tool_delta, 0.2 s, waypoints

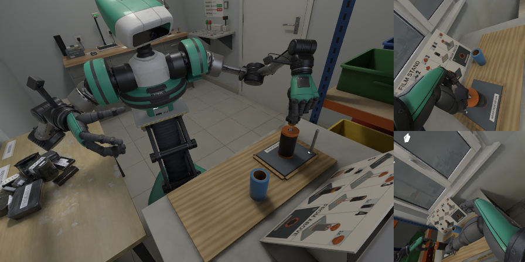R -226 247 383, 97 12 20, 17 24 -96, 96, tips 15 -12 123, 21 106 124, 4 106 125, -13 107 122, -28 104 102. L 278 386 537, 0 100 0, 19 0 98, 23, tips 14 -20 124, 15 -71 126, 6 -45 62, -10 -43 56, -22 -42 51. Camera 591, -8 60 80, 99 13 0

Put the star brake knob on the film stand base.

R500500500 L499501507500500500486t501488498i501512498m500500500r500501500l501502501
